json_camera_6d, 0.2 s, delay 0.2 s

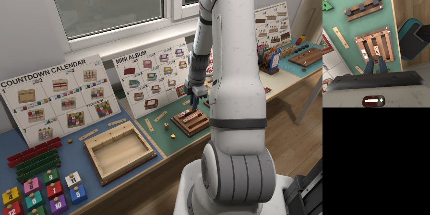R 144 -10 885, 2 76 65, 37 60 -71, 15. Base. Camera 1416, -3 -76 -65
{"arm": {"position": [0.144, -0.010, 0.885], "rotation": [0.928, -0.256, 0.272, 0.373, 0.601, -0.707], "gripper": 0.015}, "base": [0.000, 0.000, 0.000]}

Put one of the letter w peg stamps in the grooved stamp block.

{"arm": {"position": [0.178, -0.005, 0.913], "rotation": [0.831, -0.381, 0.405, 0.555, 0.533, -0.639], "gripper": 0.007}, "base": [0.000, 0.000, 0.000]}
